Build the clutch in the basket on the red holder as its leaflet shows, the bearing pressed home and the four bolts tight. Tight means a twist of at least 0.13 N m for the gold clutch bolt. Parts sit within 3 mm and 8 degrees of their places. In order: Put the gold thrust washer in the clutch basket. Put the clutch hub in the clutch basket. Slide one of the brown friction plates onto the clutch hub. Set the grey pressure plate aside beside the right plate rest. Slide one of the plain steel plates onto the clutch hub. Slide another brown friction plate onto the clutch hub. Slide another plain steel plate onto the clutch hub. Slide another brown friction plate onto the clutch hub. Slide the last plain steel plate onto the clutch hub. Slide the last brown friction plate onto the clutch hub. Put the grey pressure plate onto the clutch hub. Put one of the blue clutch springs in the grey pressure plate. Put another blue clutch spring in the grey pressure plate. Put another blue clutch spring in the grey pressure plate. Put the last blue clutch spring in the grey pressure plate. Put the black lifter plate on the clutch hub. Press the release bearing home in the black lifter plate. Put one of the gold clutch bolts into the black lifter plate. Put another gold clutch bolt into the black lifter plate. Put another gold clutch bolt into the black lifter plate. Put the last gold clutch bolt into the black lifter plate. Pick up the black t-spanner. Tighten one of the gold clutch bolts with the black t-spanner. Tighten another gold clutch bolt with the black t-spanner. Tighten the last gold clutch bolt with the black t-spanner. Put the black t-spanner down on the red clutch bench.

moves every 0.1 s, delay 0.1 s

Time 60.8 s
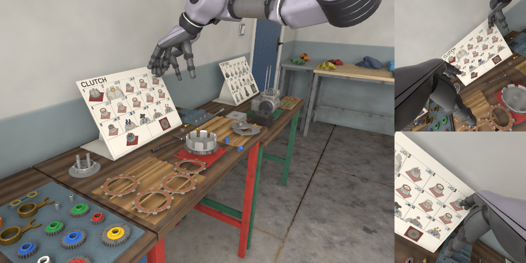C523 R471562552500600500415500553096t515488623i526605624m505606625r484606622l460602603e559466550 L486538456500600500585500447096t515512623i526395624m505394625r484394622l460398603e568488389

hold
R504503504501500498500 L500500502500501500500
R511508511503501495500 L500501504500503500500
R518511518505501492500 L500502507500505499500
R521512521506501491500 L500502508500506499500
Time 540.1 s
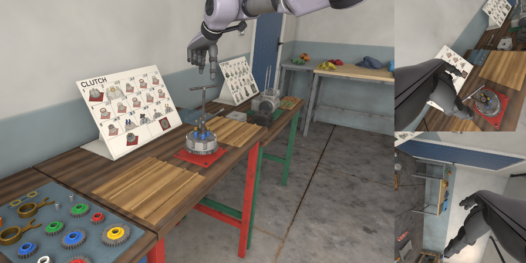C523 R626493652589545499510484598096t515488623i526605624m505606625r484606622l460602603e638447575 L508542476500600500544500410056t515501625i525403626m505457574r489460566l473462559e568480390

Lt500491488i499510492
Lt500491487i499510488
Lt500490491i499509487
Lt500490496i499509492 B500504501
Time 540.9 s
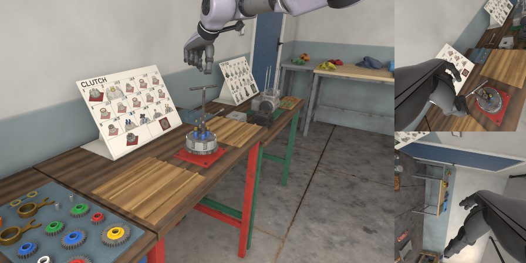C523 R620493649589545500508484598096t515488623i526605624m505606625r484606622l460602603e632447572 L504542471500600500545500411017t515475609i523430610m505457574r489460566l473462559e564480386

Lt501500498i500504497m500500498r500500499l500500499 B505556517
Lt500507500i500503500m500500499r500500501l500501500 B505561518
Lt500502500m500500501 B506565519
Lt500498501i500503502m500500501r500500501 B506564519
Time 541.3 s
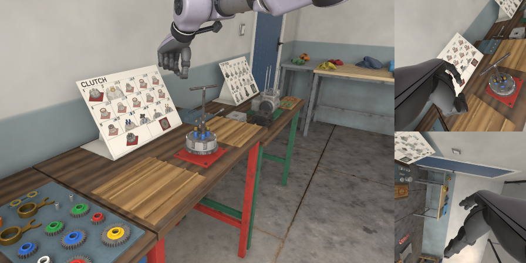C523 R592493633589545504504483599096t515488623i526605624m505606625r484606622l460602603e608447556 L485542449500600500549500413012t516473608i523436608m505457573r489460565l473462559e549480368

Li500502500 B506563519
Lt500495500 B505558518
Lt500495498i499506497m500500499r500500498l500499499 B505551516
Lt500501500i500500499r500500499l500499500 B504541512
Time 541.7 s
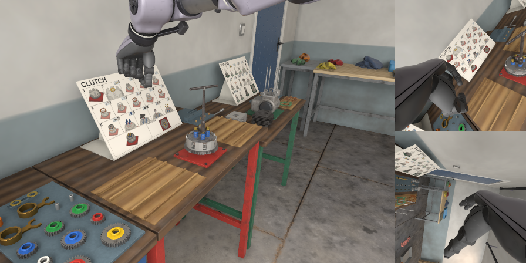C523 R560493612589545509498484599096t515488623i526605624m505606625r484606622l460602603e581447537 L464542423500600500554500416009t516471609i522438610m505457574r489460567l473463559e533479345

Lt500499500i500499501m500500501 B503530509
Lm500500501r500500501l500500501 B502518506
Lt500499500 B501507502
hold
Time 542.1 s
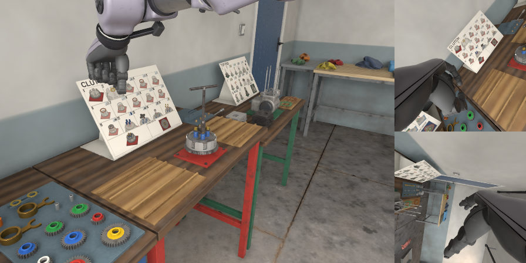C523 R544493601589545512495484599096t515488623i526605624m505606625r484606622l460602603e568447526 L454542409500600500557500418006t516469608i522439610m505457575r489460566l473462559e526479333

hold
hold
hold
hold
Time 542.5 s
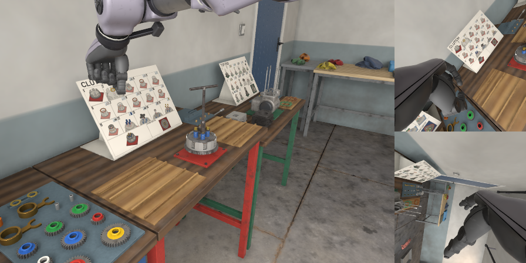C523 R545493602589545512495484599096t515488623i526605624m505606625r484606622l460602603e568447527 L454542409500600500557500418006t516469608i522439610m505457575r489460566l473462560e526479334

L506508507501507502500
L514515515502515504500
L523517525504522507500
L528512532506526510500
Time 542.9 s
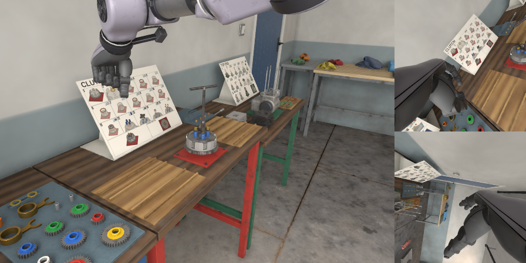C523 R545493601589545512495484599096t515488623i526605624m505606625r484606622l460602603e568447527 L457545413497600502547503412006t516469608i522439610m505457575r489460566l473462560e528484336

L534508537508528513500
L536505538511527515500
L539502537513526517500
L540499534515523518500
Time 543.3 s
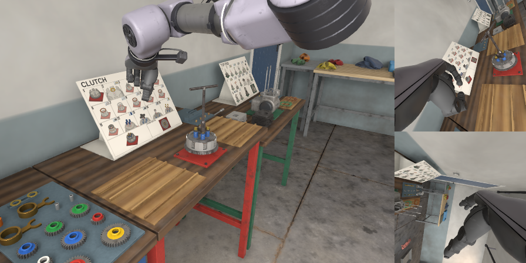C523 R545493601589545512495484599096t515488623i526605624m505606625r484606622l460602603e568447527 L470549428482597517508519402006t516469608i522439610m505457575r489460566l473462560e537493342

L544500530516522520500
L547503526516520521500
L549510523516520521500
L548517522515520522500
